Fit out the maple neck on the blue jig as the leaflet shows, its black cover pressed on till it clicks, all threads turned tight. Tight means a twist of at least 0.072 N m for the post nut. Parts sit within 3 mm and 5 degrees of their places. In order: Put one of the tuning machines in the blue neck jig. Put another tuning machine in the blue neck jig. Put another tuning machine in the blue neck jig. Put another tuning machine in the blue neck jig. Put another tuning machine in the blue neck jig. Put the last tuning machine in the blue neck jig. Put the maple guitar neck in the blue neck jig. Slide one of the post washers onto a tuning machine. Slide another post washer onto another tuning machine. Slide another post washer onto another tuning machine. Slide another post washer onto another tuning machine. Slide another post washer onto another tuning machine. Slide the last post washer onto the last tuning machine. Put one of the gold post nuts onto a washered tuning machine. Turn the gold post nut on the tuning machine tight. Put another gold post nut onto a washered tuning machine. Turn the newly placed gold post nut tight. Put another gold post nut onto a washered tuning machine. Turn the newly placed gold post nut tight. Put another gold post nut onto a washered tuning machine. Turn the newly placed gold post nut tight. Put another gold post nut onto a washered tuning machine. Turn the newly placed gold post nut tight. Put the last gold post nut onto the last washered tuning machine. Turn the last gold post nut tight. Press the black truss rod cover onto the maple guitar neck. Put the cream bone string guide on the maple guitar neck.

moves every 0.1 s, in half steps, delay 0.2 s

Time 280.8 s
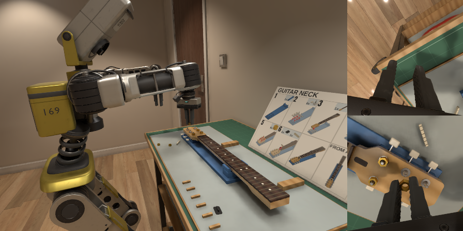C515 R513574486501600500414501552013e507510415 L472561552500600500587500451025e400509559

R500526500
R500518500
R500510500
hold
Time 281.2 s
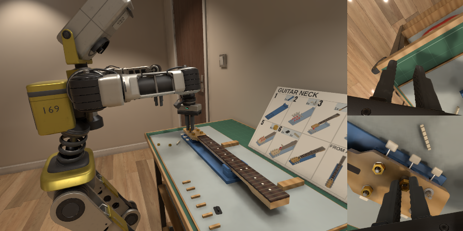C515 R513582486499600500414500551013e507514415 L472561552500600500587500451025e400509559

hold
R500502500500548500500
R500502500500596500500
R500502500500610500500
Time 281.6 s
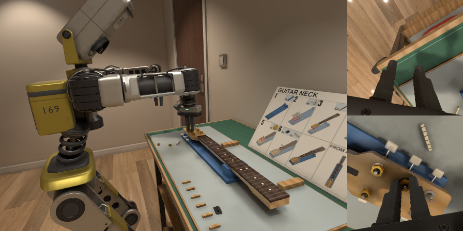C515 R513583486500600500414500552013e507515415 L472561552500600501587500451025e400509559

R500502500500610500500
R500502500500610500500
R500502500499612501500
R500502500499612501500
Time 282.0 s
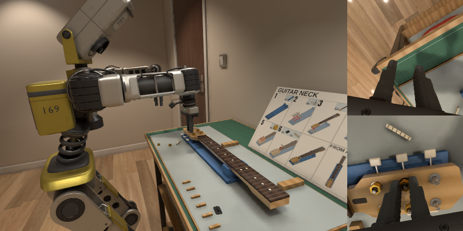C515 R513583486500600500476500597013e507514415 L472561552500600501587500451025e400509559

R500502500499610499500
R500502500499610499500e500490503
R500502500500612500500
R500502500500612500500
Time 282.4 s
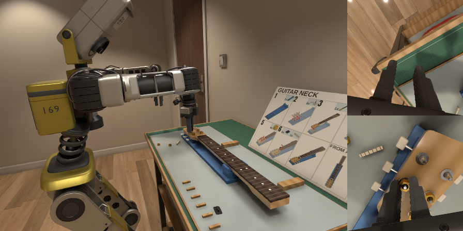C515 R513583486500600500557500582013e507514415 L472561552500600501587500451025e400509559

R500502500499610501500
R500502500499610501500
R499502499500612500500
R499502499500612500500
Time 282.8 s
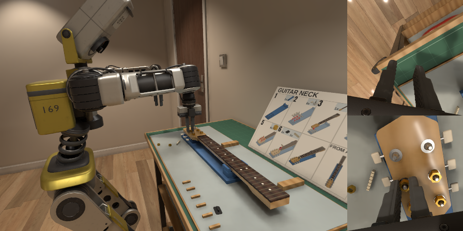C515 R513583486500600500599500511013e507512416 L472561552500600501587500451025e400508559

R499502501499612501500e496488507
R499502501499610501500
R499502501499610501500
R500502500500612500500
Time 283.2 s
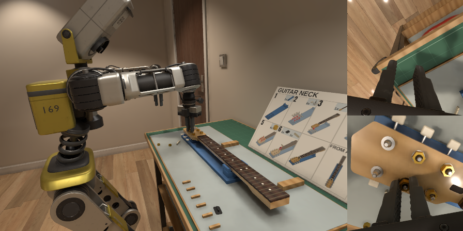C515 R513583486500600500573500432013e507510416 L472561552500600501587500451025e400509559

R500502500500612500500
R500502500499610501500
R499502501499610501500
R499502501500612500500
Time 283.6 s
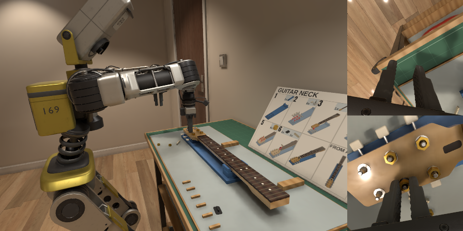C515 R513583486500600501497501400013e506509417 L472561552500600501587500451025e400509559

R499502501500612500500
R499502501499610501500
R499502501499602501500
R500502500500564500500
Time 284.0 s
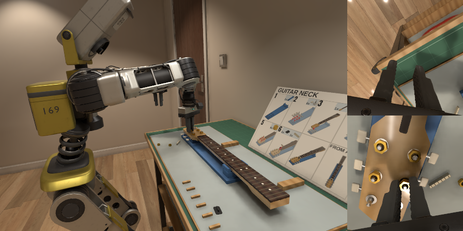C515 R513583486500600500422500437013e506507417 L472561552500600501587500451025e400509559

hold
hold
hold
R499502501500500500510
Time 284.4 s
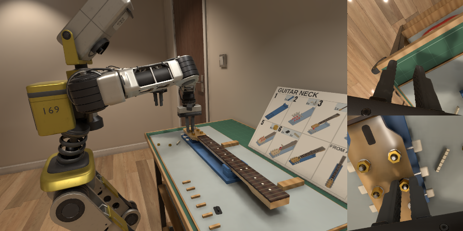C515 R513583486500600500402500481013e505506418 L472561552500600501587500451025e400509559

R499502501500500500508
R500500500
hold
R500500500500474500500
